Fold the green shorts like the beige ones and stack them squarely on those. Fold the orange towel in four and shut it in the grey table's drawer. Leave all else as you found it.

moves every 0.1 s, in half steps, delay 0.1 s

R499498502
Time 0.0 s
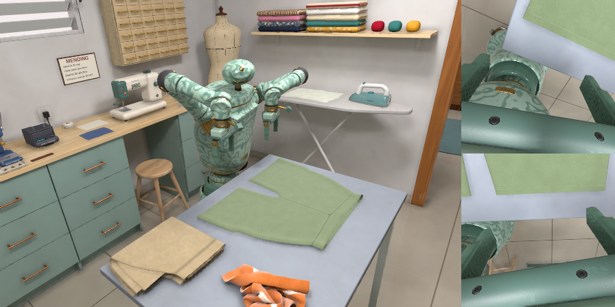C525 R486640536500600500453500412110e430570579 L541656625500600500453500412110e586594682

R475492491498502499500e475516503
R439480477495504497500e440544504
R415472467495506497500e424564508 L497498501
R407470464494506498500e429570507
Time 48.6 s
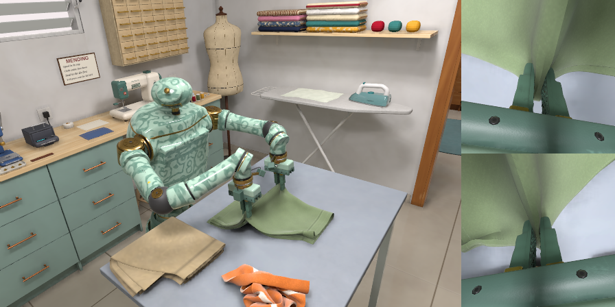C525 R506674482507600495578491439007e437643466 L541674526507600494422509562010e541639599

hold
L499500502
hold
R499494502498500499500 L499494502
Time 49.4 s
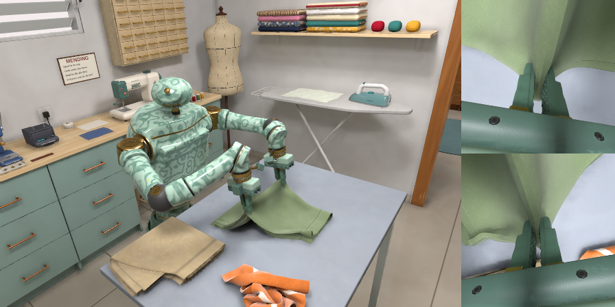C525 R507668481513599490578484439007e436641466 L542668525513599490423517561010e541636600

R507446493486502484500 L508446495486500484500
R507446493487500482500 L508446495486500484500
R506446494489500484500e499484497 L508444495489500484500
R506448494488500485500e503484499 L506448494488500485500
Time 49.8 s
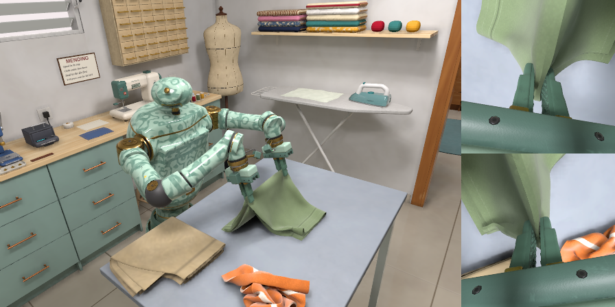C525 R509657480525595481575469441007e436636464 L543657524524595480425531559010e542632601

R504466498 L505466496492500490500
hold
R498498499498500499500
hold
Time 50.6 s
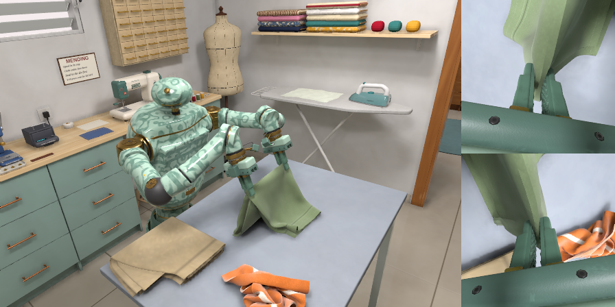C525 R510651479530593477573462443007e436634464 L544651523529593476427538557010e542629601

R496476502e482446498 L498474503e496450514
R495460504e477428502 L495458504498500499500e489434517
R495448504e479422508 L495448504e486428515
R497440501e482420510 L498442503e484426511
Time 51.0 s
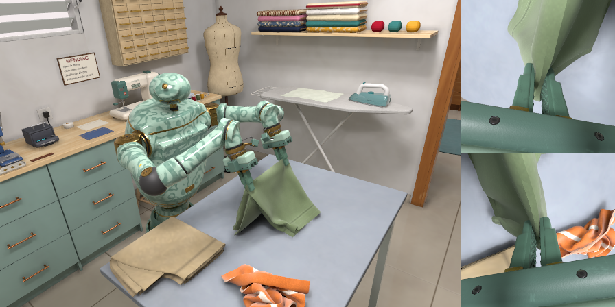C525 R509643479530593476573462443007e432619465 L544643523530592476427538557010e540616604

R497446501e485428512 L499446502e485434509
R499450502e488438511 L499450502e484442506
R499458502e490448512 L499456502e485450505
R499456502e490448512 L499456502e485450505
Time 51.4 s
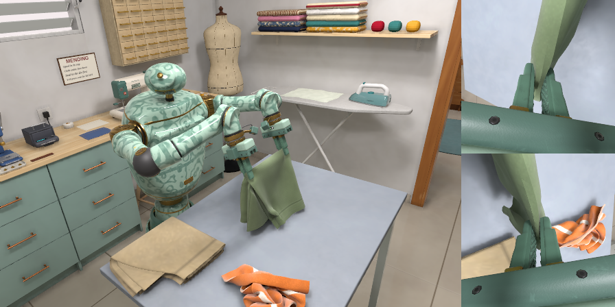C525 R509633479530593477573462443007e430608467 L544634523530593476427538557010e537606605

R498454499e490446512 L500456500e485448505
R498456499e491450511 L500456500e486452503
R499464502e494458510 L499462502e488460504
R499464502e494458510 L499464502e489460502
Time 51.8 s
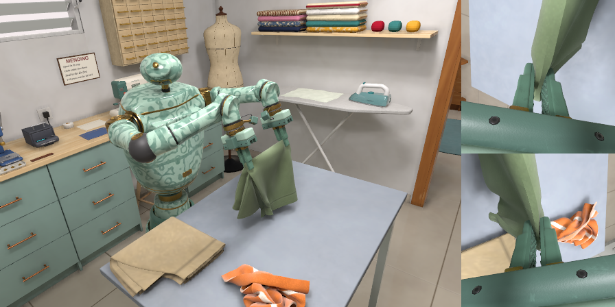C525 R509624479529593477573462443007e428595470 L544624523529593476427538557010e534593606

R500464500e494458510 L502464501e489460502
R500464500e494458510 L500464500e487460501
R500468500e494460510 L500468500500500500500e487462501
R500478500e495468508 L499478502e492470502
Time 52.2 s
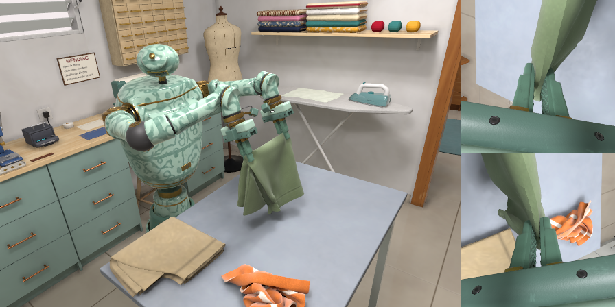C525 R510617479529593477573462443007e427588472 L544617523530593476427538557010e532587606

L499492502
L502500501
hold
hold
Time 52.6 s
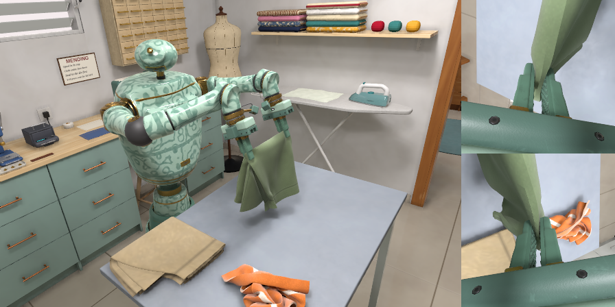C525 R510616479529593477573463443007e427584473 L545617523529593476427538557010e531583607

hold
R497496501
hold
hold
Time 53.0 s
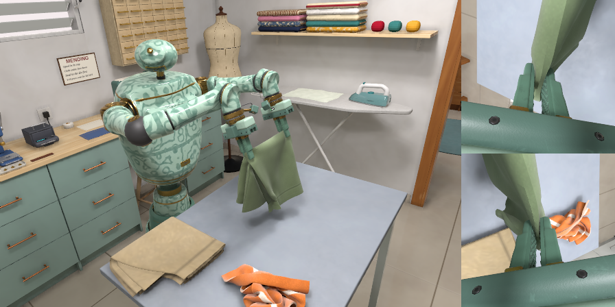C525 R510616479530593477573462443007e427584473 L544616523529593476427538557010e531583607

hold
hold
hold
hold
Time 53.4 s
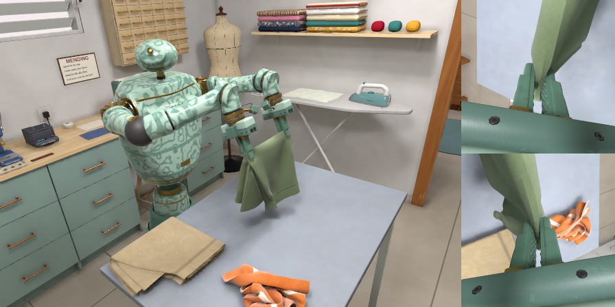C525 R510616479530593477573462443007e427584473 L544616523529593476427538557010e531583607

hold
hold
hold
hold
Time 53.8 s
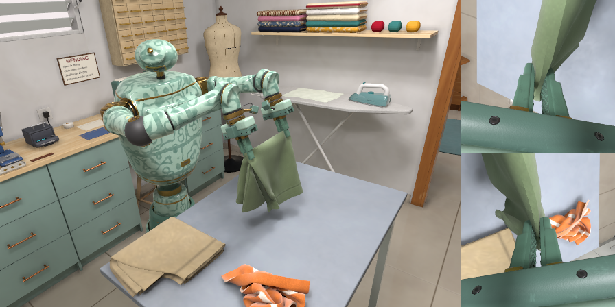C525 R510616479530593477573462443007e427584473 L544616523529593476427538557010e531583607

hold
hold
hold
hold
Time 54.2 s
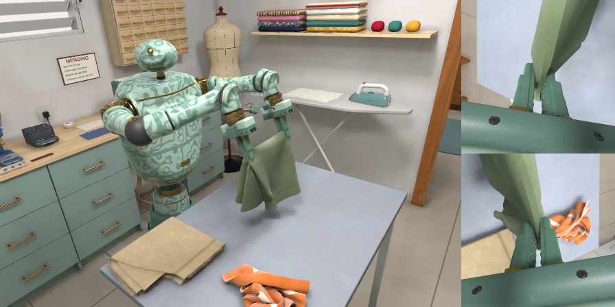C525 R510616479530593477573462443007e427584473 L544616523529593476427538557010e531583607

hold
B499497500
B497491500
B495484500
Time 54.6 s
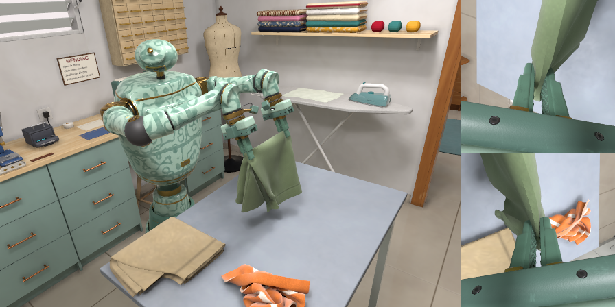C525 R509616478529593477573462443007e425584472 L544616522529593476427538557010e529583606

B493478499
B491473499
B489467499
B487462499
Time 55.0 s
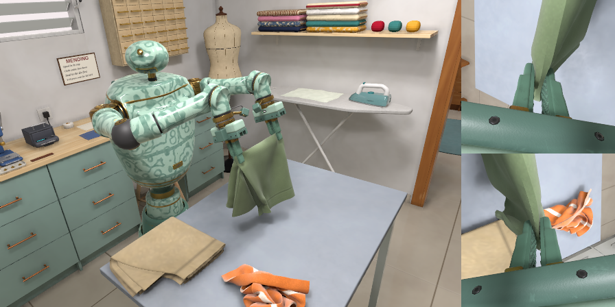C525 R500616472529593477573462443007e418584467 L535616516529593476427538557010e523583601

B486458499
B485455499
B484452499
B483449499
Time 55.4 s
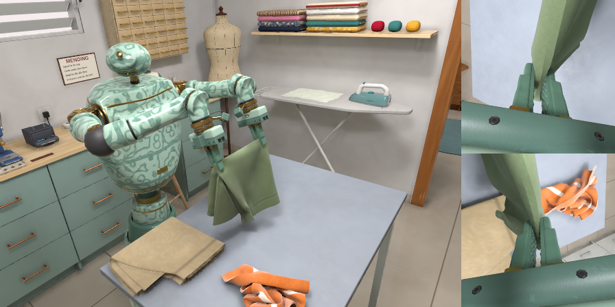C525 R481616460529593477573462442007e398584454 L516616503529593476428538558010e503583587

B483447499
B483447498
B482447498
B482448499
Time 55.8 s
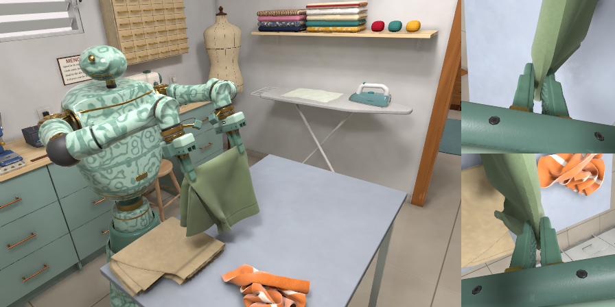C525 R461616446529593476572462442007e377584441 L496616489529593476428538558010e483583573

B483450499
B484452499
B485455499
B487459499
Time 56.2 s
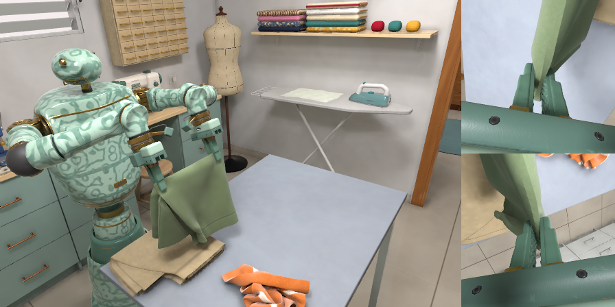C525 R444616435529593476572462442007e363584431 L479616478529593476428538558010e469583564

B488463499
B490468499
B491474499
B493480499
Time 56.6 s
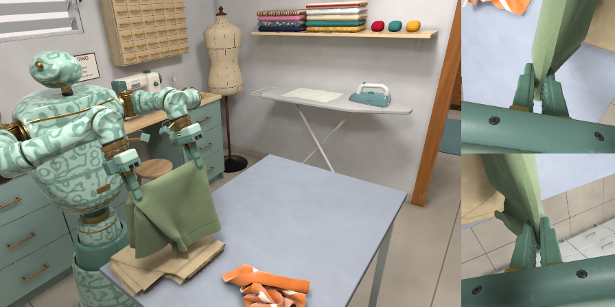C525 R429616425529593476572462442007e346584420 L465616468529593476428538559010e452583553

B495485500
B498492500
hold
hold
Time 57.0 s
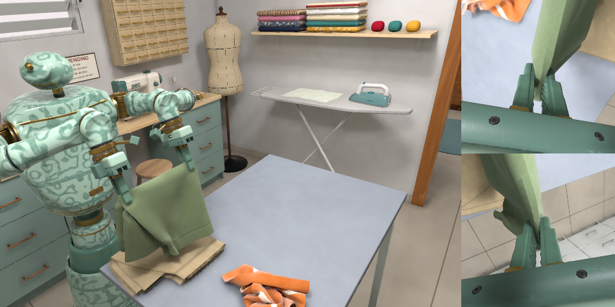C525 R426616423529593476572462442007e343584418 L461616466529593476428538559010e449583550

hold
hold
hold
hold
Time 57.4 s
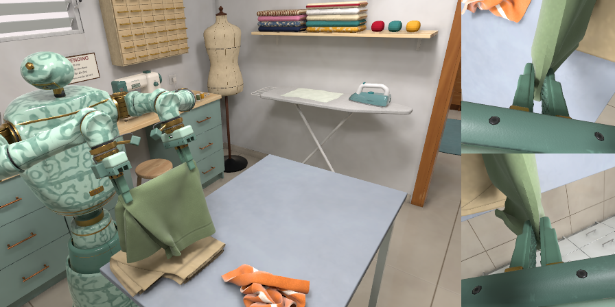C525 R426616423529593476572462442007e343584418 L461616466529593476428538559010e449583550

hold
L499498502
hold
hold
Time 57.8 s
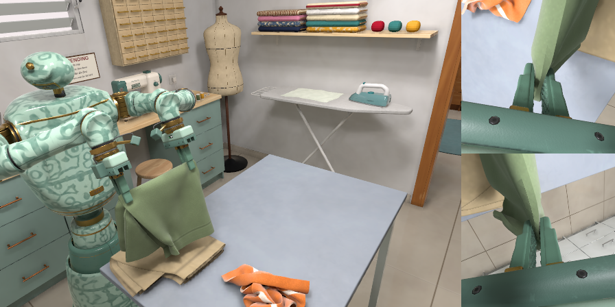C525 R426616423529593476572462442007e343584418 L461616466529593476428538559010e449583550

hold
hold
hold
hold
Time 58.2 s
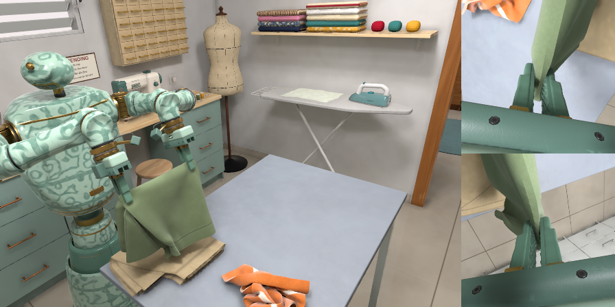C525 R426616423529593476572462442007e343584418 L461616466529593476428538559010e449583550

hold
hold
hold
hold
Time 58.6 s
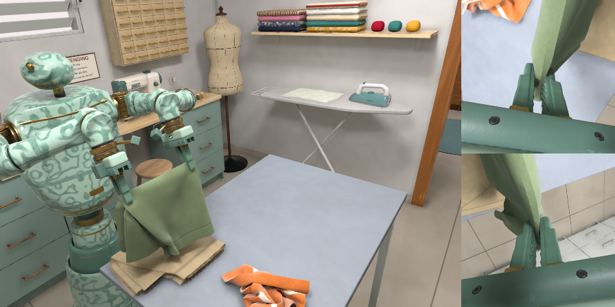C525 R426616423529593476572462442007e343584418 L461616466529593476428538559010e449583550

hold
hold
hold
hold
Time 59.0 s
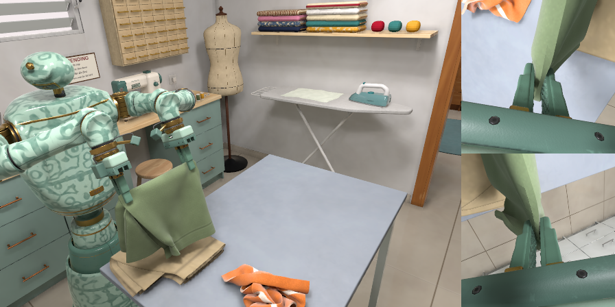C525 R426616423529593476572462442007e343584418 L461616466529593476428538559010e449583550

hold
R522500484498500496500 L523500486498500496500
R548504466494500491500 L548504469494498491500
R562508459492498490500 L559506460492498490500
R560506458490498489500 L559504460491498487500
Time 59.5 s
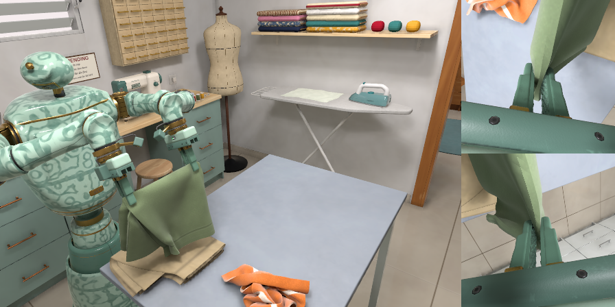C525 R433617418532591474571458443007e347587421 L468617462532591474429541557010e447586546

R558504458490498489500 L557502463491498487500
R556504460490498489500 L554504464491498487500
R548512466492500490500 L545510470490500489500
R536516473492500490500 L537516476492500490500
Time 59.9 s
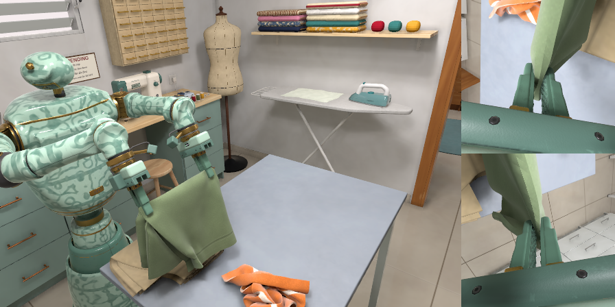C525 R444618411538588470569452446007e353589426 L478618454538588470431548554010e445587541

R528518478492500490500 L530518479492500490500
R523518479492500490500 L526518478494500491500
R514522485 L515522488495500492500
R505526496496500495500 L504526498
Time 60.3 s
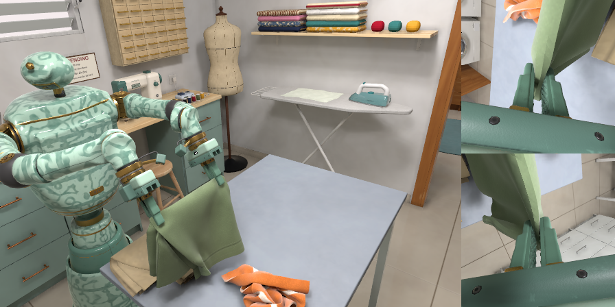C525 R451623405543583466566445449007e357592429 L486623449543584466434555552010e443591537

R499526502 L501526503498500496500
R493526503498502496500 L495526504
R486526507498502496500 L486530510498500496500
R478530516498500496500 L479530518498500496500
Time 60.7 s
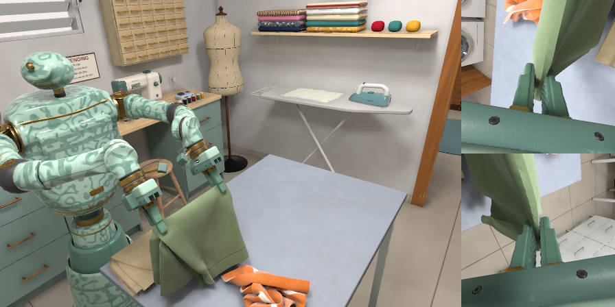C525 R451628405545582465564443449007e355595427 L486629449545582465435557551010e444594538

R475532520496500495500 L474532522498500496500
R473532520 L473532523498500496500
R468530524496500495500 L468532527496500495500
R462528530496500495500 L462528530496500495500e516514541
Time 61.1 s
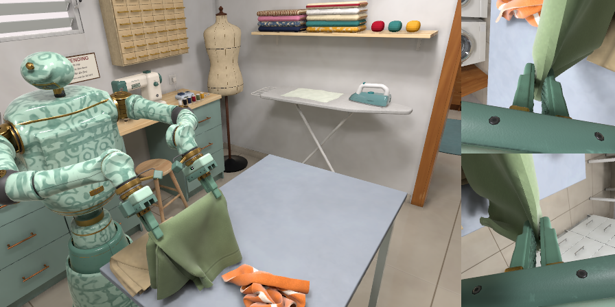C525 R446636409548580463562440451007e347602421 L480636453547580463437560549010e448601548

R458528532496500495500e461514475 L458530532496500495500
R456528531496500495500 L458528532496500495500
R459528531494500494500 L460530533497500493500
R459528531494500494500 L460530533495500492500
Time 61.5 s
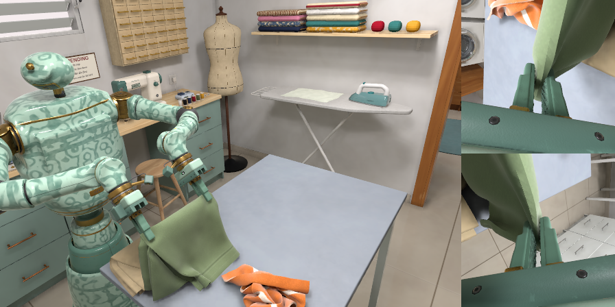C525 R438642415551577461560436452007e341605417 L473642459550577460440564547010e450603554

R459530531494500494500 L460530533495500492500
R459530531493500493500 L460530533495500492500
R459534531493500493500 L459534531495500492500
R459536531494502494500 L461538532494500494500
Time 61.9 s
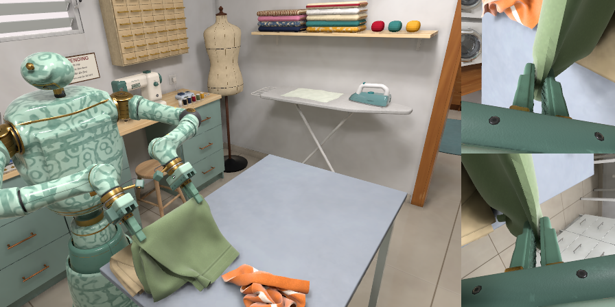C525 R429649423555571457556430456007e333611414 L463650467555572457444570545010e451610562

R459538531494502494500 L460538533493500493500
R461538532494500491500 L460538533494498491500
R462540530493500493500 L462540530495500492500
R463542528494500494500 L463544528495500492500e491528513
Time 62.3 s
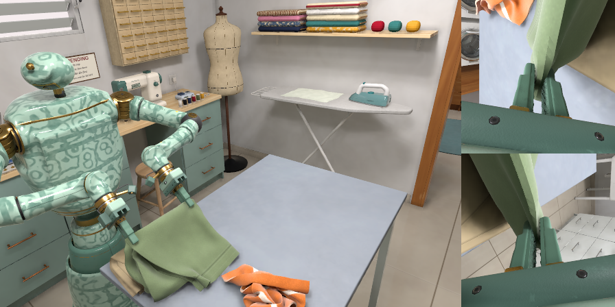C525 R421657429559567454553426459007e329617414 L456657473558567454447574541010e451615566

R464544527494500494500 L464544529495500492500
R464544527494500491500 L464544529495500492500
R467542526494502491500 L466542528495500492500
R468538524494502494500 L469538526494500491500
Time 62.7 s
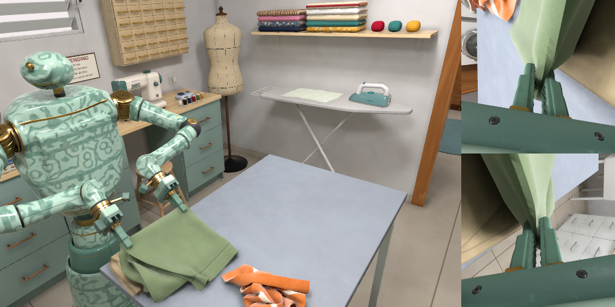C525 R414666435562562452549421462007e324624416 L448666479561562451451578538010e449622569

R469536523494500494500 L470536524494500491500
R470536521493500493500 L470534524495500492500
R474530519493500493500 L473528520495500492500
R479524518494500491500e492520509 L478524516494500491500
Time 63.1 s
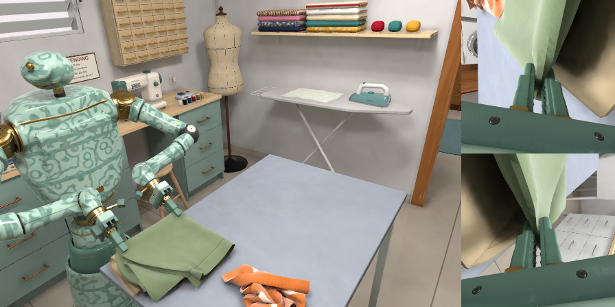C525 R406675440565556449544417466007e319633419 L441675484565556449456583535010e445631572

R480520516494500491500 L480522516493500493500
R481520514494500494500 L482520517494500494500e491518503
R486512510 L488510511
L495502504499500497500
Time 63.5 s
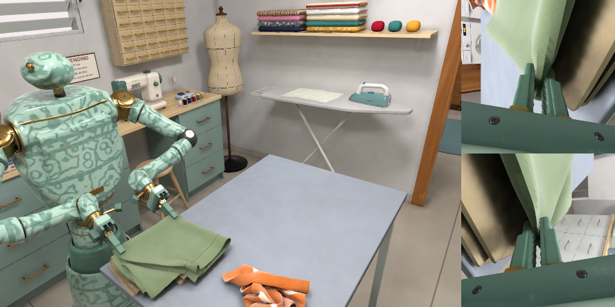C525 R403680443568550447540414469007e318636420 L437680487568550446460586531010e443635573

hold
hold
hold
R493500503499500497500 L492502505
R487502506498500496500 L487504509498500496500
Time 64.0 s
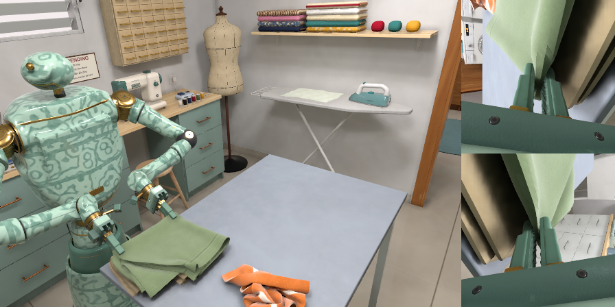C525 R402680444568550447540414469007e318636420 L437680487568550446461587531010e443635573

R483504508496502495500 L485504509
R485504509495502497509 L485502509498500496510
R491498506497500498500 L491498506499500497506
R499494502500500500516 L496498502500500500514
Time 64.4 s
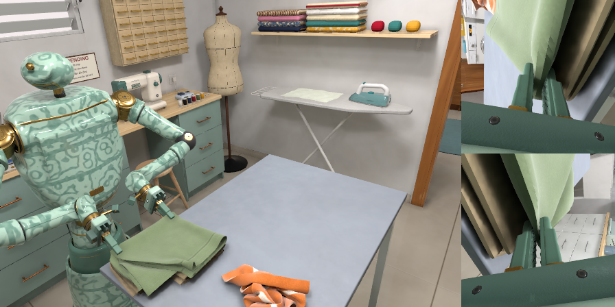C525 R400681445569547445537412471016e316639421 L434680489569547445463588529018e441637574

R501492498 L501492498
R503494499 L499500502
R503494499
hold
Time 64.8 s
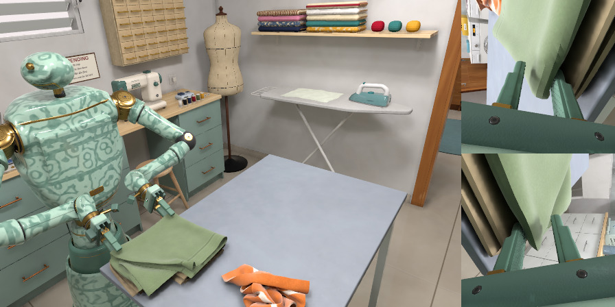C525 R400680445569547445537412471032e316638421 L434679489570546445464589529031e441637574

L499502502
hold
R497498501 L498502503
R491498506 L490502508
R482498513 L481502514
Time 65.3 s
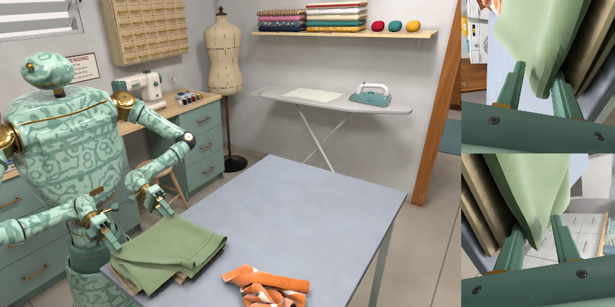C525 R399679445569547445537412471032e316638421 L434679489570546445464589528031e441637574

R479498518 L475502520
R478498519e492504505 L475502520e493508507
R476498518502500501500 L473500520502500504500e494508506
R475496520503500502503 L473496520504500505503
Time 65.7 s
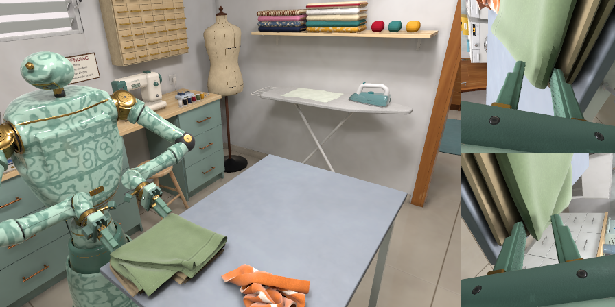C525 R395679448569547445537412471032e314640422 L430679492570546445463589529032e440639576

R474494522502500504500 L474492519504500505500
R476488518502500504508 L476488518504500505509
R484470511508500510500 L484472514510500511500
R492452505514500519508e504484491 L492452505515500517508
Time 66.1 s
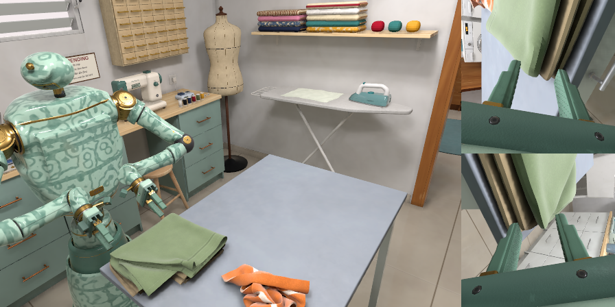C525 R390676453567552447541415467042e311642423 L424676497566553447458585533042e438642578

R499444502516500522500e514480490 L498442499518500521500
R502442501516500522508e520484491 L501442498516498522508
R509442494518500524500 L512444496516498522500
R518442487520500525508 L521444492518500524508e522468476
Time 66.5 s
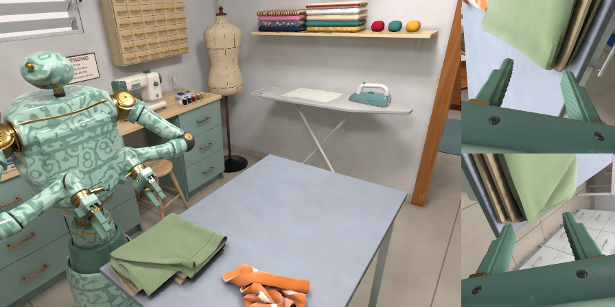C525 R390665453558567454553426459058e313639421 L424665497558567454447574542058e439640577

R522444484520500525500 L525444490520500525500e529454473
R522444484520500525508 L527444491520498525508e530444472
R520444484518500524500 L524444492520498525500
R518444487520500525508 L524444492520500525508
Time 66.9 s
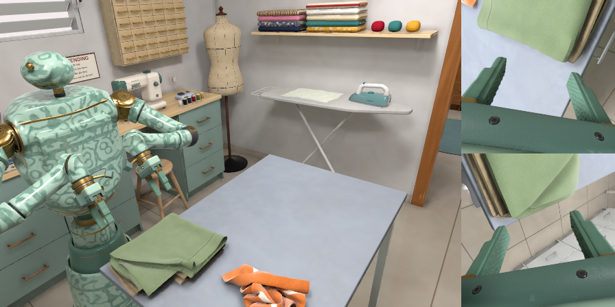C525 R395652448543584466566445449074e324627417 L431652495543584467434554552074e447627570

R518442487520500525500 L526442493519500526500
R519442486520500525508 L526442493517498525508
R519442486520500525500 L524442492518500524500
R518444487519500522500 L521446492518500524500
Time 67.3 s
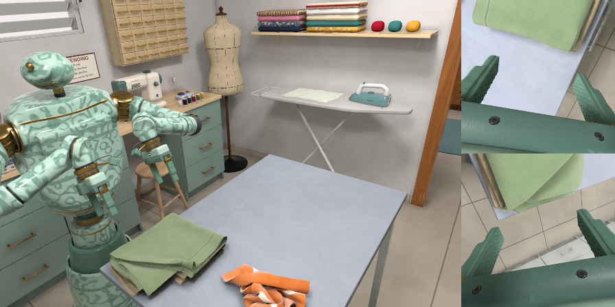C525 R399639445526594479574466442090e332611414 L436639493527594479426534558090e452612566

R510464492513498513500 L512464496511500516500
hold
R499498502500500500500 L499498502
hold
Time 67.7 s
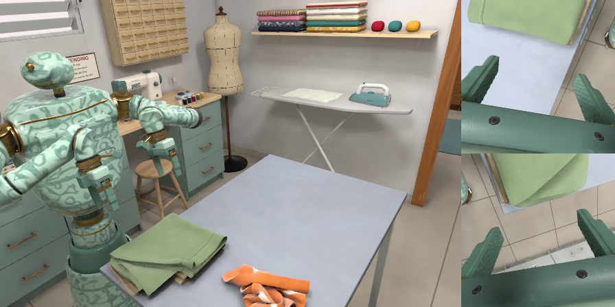C525 R400635444520597485576474441090e333606414 L438635492520597484424525560090e452607565

hold
hold
hold
B501501499
B503504495
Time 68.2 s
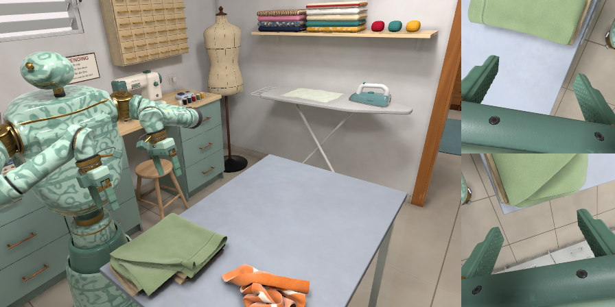C525 R400635444521597484576474440090e334606414 L438635492520597484424526560090e453607565

B507508491
B511512486
B514516481
B517520477
